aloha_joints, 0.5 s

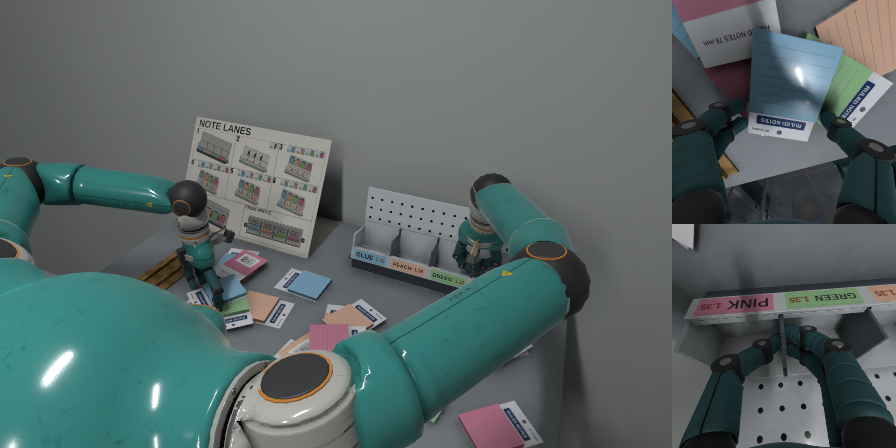R joints 94 58 -83 64 92 -62 -62, 676 -299 79, 34 5 -94, 0 100 5, 0, tips 0 -9 144, 12 6 146, -12 6 146. L joints 77 70 -68 122 -96 83 -46, 393 213 36, 0 0 -100, -42 -91 0, 81, tips 0 50 146, 12 -49 147, -12 -49 147. Torso joints 465. Base. Camera -161 -363 690, 76 36 -54, 43 -90 -1
[1.353, 1.218, -1.194, 2.124, -1.676, 1.453, -0.800, 0.65, 0.000, 0.050, 0.146, 0.012, -0.049, 0.147, -0.012, -0.049, 0.147, 1.635, 1.009, -1.447, 1.111, 1.614, -1.084, -1.089, 0.00, 0.000, -0.009, 0.144, 0.012, 0.006, 0.146, -0.012, 0.006, 0.146, 0.465, 0.000, 0.000, 0.000]

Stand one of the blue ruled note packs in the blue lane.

[1.353, 1.217, -1.195, 2.124, -1.678, 1.454, -0.799, 0.44, 0.000, 0.038, 0.146, 0.012, -0.033, 0.147, -0.012, -0.034, 0.147, 1.635, 1.009, -1.448, 1.111, 1.613, -1.082, -1.088, 0.01, 0.000, -0.011, 0.145, 0.012, 0.008, 0.146, -0.012, 0.009, 0.146, 0.465, 0.000, 0.000, 0.000]
